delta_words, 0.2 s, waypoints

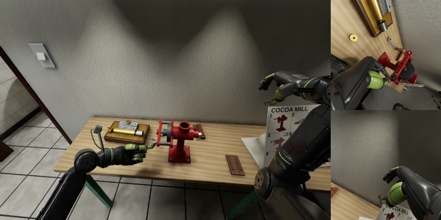R 365 257 398, 3 88 47, 6 -47 88, 46, tips 15 16 124, 24 77 126, 6 77 125, -10 40 66, -21 39 60. L -61 450 308, 99 -12 11, -5 -85 -52, 0, tips 15 -42 124, 16 -55 125, 6 -45 63, -10 -43 56, -22 -41 51. Base. Head 4 40. Camera 605, 0 64 77, 100 0 0

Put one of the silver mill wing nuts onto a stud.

R right 0t500499500i500500500m500500500r500500500l500500499 L down 1 away 1 tipaway 3t502485494i503514495m500500500r500500500l501501501 B500500500
